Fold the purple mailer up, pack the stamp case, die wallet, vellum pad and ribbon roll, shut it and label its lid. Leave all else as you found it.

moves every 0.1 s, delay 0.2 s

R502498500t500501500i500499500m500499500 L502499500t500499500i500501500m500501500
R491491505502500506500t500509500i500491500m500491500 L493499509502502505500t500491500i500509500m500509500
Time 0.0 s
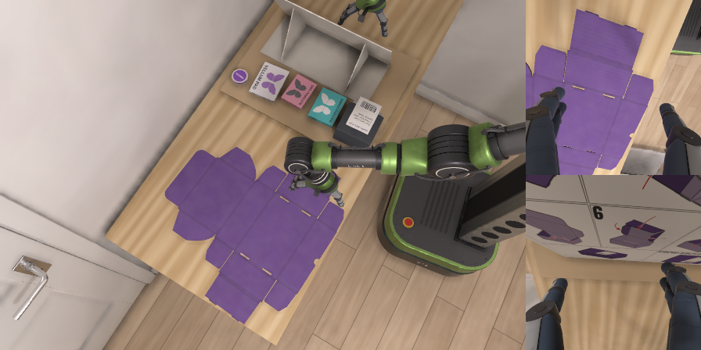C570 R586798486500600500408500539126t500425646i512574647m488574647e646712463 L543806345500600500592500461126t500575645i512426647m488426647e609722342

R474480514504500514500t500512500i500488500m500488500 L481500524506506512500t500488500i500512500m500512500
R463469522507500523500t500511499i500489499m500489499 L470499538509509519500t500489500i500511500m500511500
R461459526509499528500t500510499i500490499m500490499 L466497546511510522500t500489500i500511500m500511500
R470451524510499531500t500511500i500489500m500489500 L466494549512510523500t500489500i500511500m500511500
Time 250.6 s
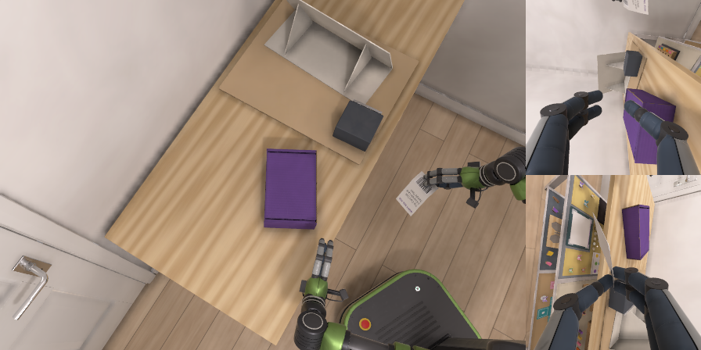C570 R623797351419557513443418509000t500492644i512506646m488506646e700760270 L546797305525500597501600500030t500524645i512477647m488477646e612760225

hold
hold
hold
hold
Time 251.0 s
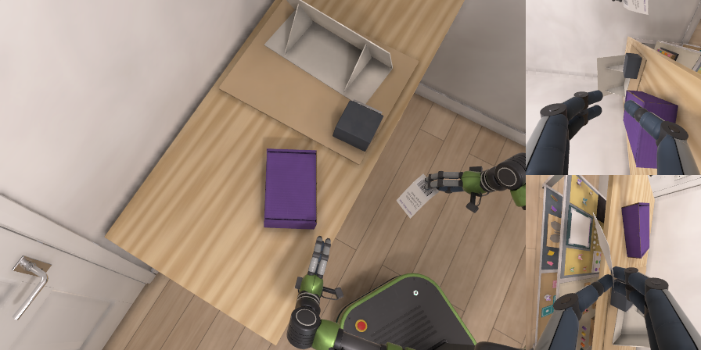C570 R624797349420557516444418511000t500492644i512506646m488506646e698760265 L545797306528500596500600500030t500524645i512477647m488477646e608760223

hold
R480496509503507499500 L489497511495503500500
R461493520506514499500 L480493524489506501500
R445489525508518501500 L474491535484508503500
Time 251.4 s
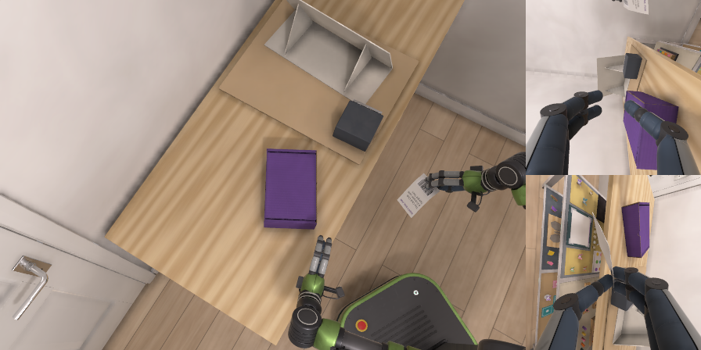C570 R624797349419557516444418511000t500492644i512506646m488506646e698760266 L545797306528500596500600500030t500524645i512477647m488477646e608760224

R438487522509519503500 L473492540481509504500
R435485516509518506500 L475492542479508505500
R434484509509517508500 L477492542479508506500
R434484504508515510500 L479491542479506507500
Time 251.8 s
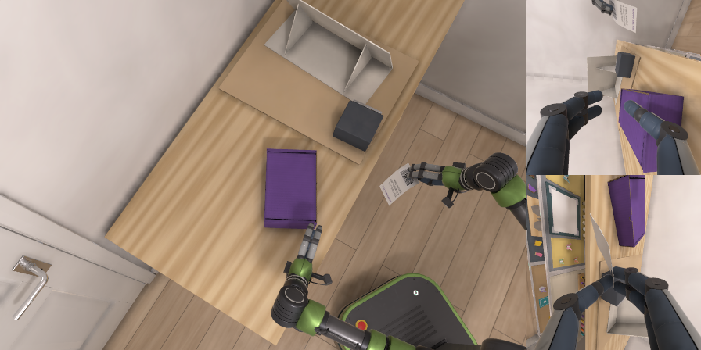C570 R609794357424555534446417514000t500492644i512506646m488506646e696761274 L538796316536515592498599484030t500524645i512477647m488477646e595762228

R434486499508513511500 L480491543479505508500
R434489497507511512500 L481491544480503509500
R433493495506509512500 L481491544482502510500
R433498494505507512500 L482491544485500510500
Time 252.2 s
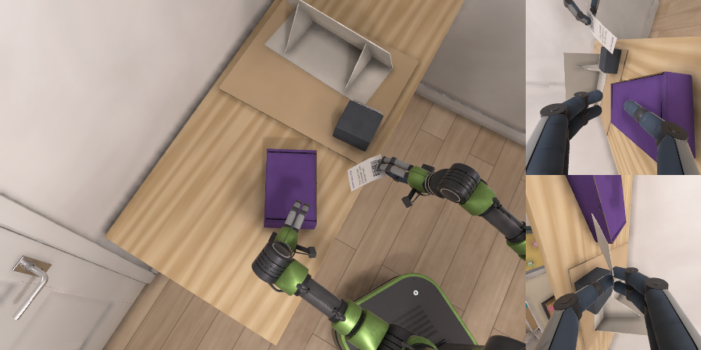C570 R585789360427543553458411515000t500492644i512506646m488506646e688762283 L530794330541540582488591461030t500524645i512477647m488477646e578760240

R433503494504506512500 L482491543487500510500
R434508495503504512500 L481492543488499509500
R434513496502503511500 L481493543490499508500
R436519499501502510500 L480494542491499508500
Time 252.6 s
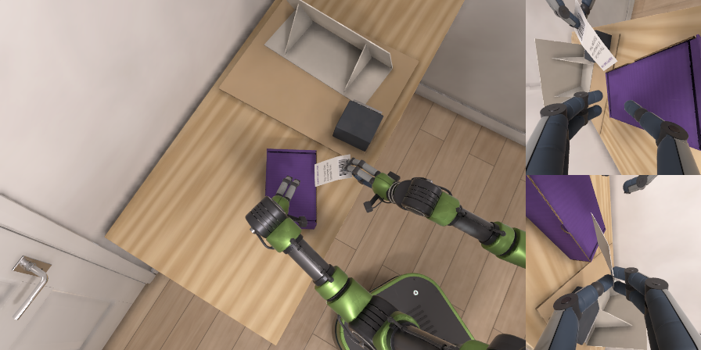C570 R562788359428529563472405512000t500492644i512506646m488506646e676760289 L523792345536560572478580444030t500524645i512477647m488477646e567755254

R441522502500501509500 L481495539493499507500
R460517503 L486496528
hold
R496502500
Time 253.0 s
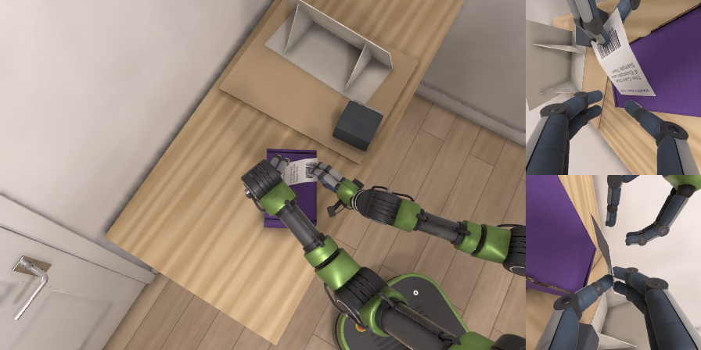C570 R539793358428519566485402511000t500492644i512506646m488506646e658756293 L515790359530570565472571436030t500524645i512477647m488477646e559746269

hold
hold
hold
R501500501
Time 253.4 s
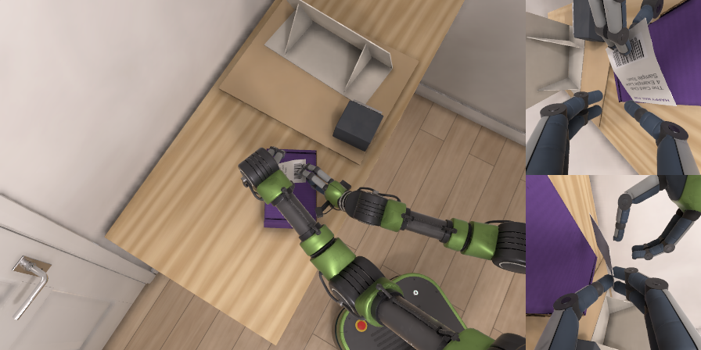C570 R534795358427517566487402511000t500492644i512506646m488506646e653753295 L513790363528572564471570434030t500524645i512477647m488477646e557743272

R501500501
R502500502 L501500500
R502500502
hold
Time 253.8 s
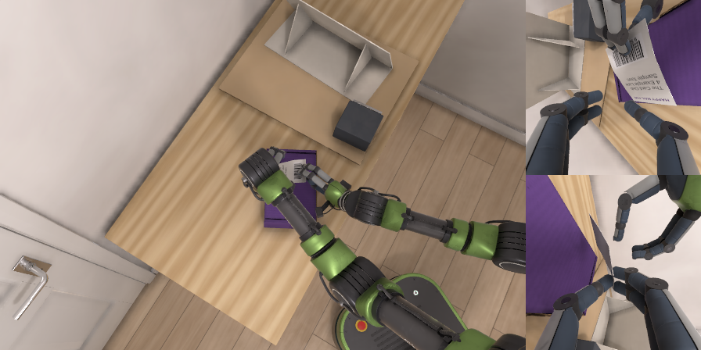C570 R534796358427518566487402512000t500492644i512506646m488506646e653753295 L513790363528572564471570434030t500524645i512477647m488477646e557743272

hold
hold
R501505499500501498500
R501511498500501495500 L502501500
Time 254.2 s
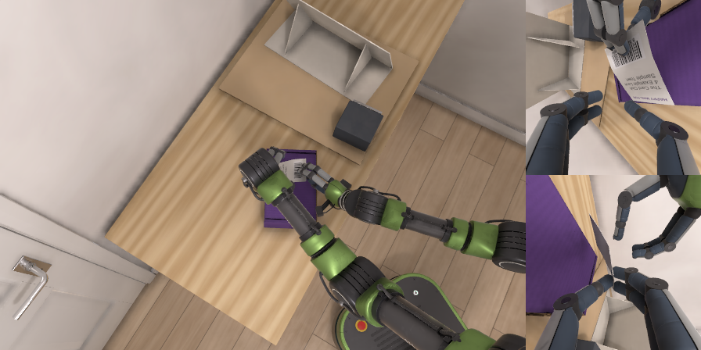C570 R534796359427518566487402512000t500492644i512506646m488506646e653753295 L513790363528572564471570434030t500524645i512477647m488477646e557743272

R500515498499501491500 L505509499
R499514498499501487500 L507519499500501500500
R499511498499501479500 L509527498
R499506499499501473500t500504499m500492497 L509529499
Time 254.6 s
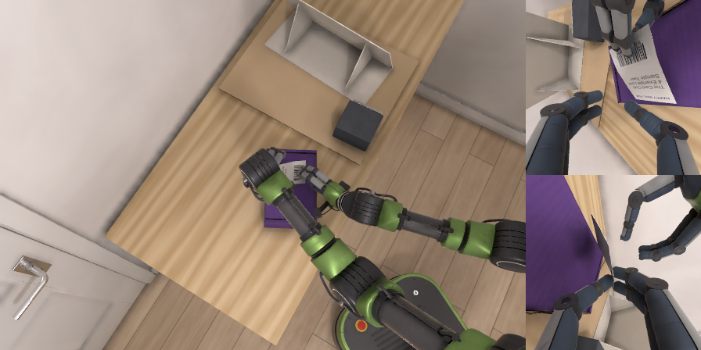C570 R534800359429523567480403512000t500492644i512506646m488506646e651752295 L514792363529572564471570434030t500524645i512477647m488477646e557743272

R499502499499500478500 L508528499500501501500
L506524499
L505520499
L504517499
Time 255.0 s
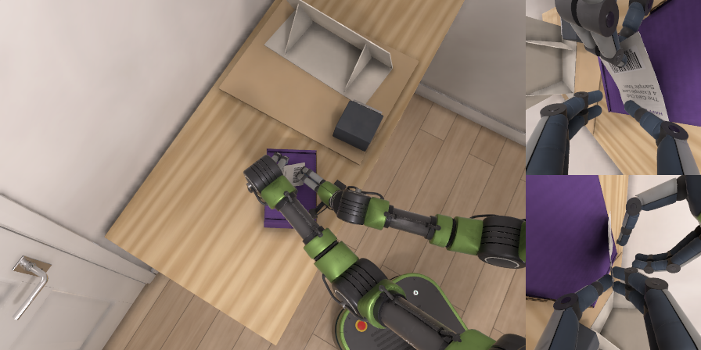C570 R533803358437541567456411513000t500492645i512505646m488505646e642747297 L516802363529572563470570435030t500524645i512477647m488477646e559744272

L503516499500500500500
L502515499
L501511499
Rt500507497i500496498m500493496 L501508499t500505502
